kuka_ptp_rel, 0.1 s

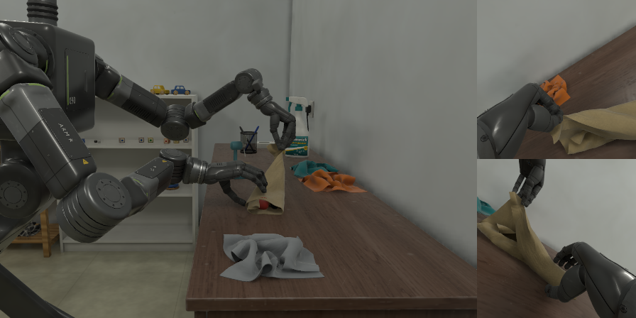R joints 38 20 -73 105 -35 -72 84, 510 6 834, 64 10 -76, 77 0 64, 49, tips 15 15 124, 21 79 126, 4 80 125, -13 80 122, -27 82 109. L joints 56 25 -33 87 35 -85 32, 615 177 935, -1 -14 -99, -100 1 1, 0, tips 14 -40 124, 20 -47 125, 4 -50 125, -12 -47 122, -28 -49 109. Torso joints 276. Base. Camera 429 -964 1108, 5 98 -18, 100 -4 1

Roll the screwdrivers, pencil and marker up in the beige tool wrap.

R: PTP_REL {A1 0.13, A2 -0.06, A3 0.15, A4 -0.39, A5 0.14, A6 0.34, A7 0.04}
R: GRIP(50.5)
